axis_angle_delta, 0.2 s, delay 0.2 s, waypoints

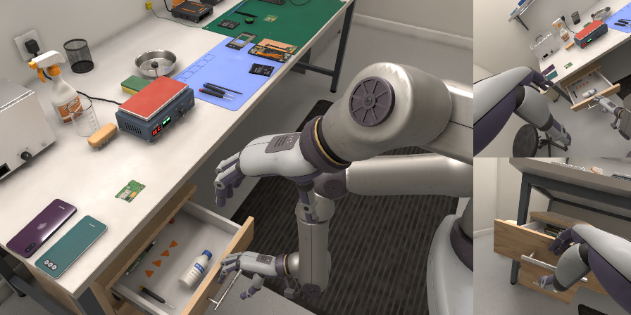R 583 -65 541, 47 30 -83, 87 -26 41, 60, tips 17 13 137, 26 89 138, 5 89 138, -15 90 134. L 487 66 1108, 0 0 -100, -98 21 0, 106, tips 17 12 136, 28 -115 137, 6 -116 138, -18 -116 134. Camera 450 418 1537, 17 -69 -70, -97 -24 0

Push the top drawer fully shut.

right position: 1.5 -0.4 0.0; rotation: 0.55 0.84 -0.07 0.4; gripper: 6.1; thumb: 0.0 0.0 0.0; index: 0.0 0.0 0.0; middle: 0.0 0.1 0.0; ring: 0.0 0.0 0.0
left position: 0.0 0.0 0.0
